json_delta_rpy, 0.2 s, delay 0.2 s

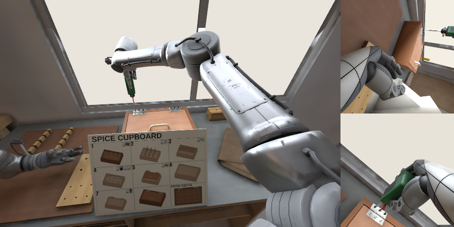R 874 -147 282, -2 1 -100, 98 -20 -2, 36, tips 15 27 134, 26 79 136, 7 79 135, -11 46 60. L 647 160 135, -46 -82 33, -47 54 69, 24, tips 15 -30 134, 26 -70 135, 6 -70 136, -11 -44 71. Base. Head -26 35. Camera 137 -38 593, 73 -36 -58, -44 -90 0

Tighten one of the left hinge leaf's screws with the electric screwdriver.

{"right": {"position": {"x": -2.6, "y": -0.4, "z": -3.3}, "rotation": {"roll": 0.7, "pitch": -0.8, "yaw": 0.0}, "grip": 0.20}}
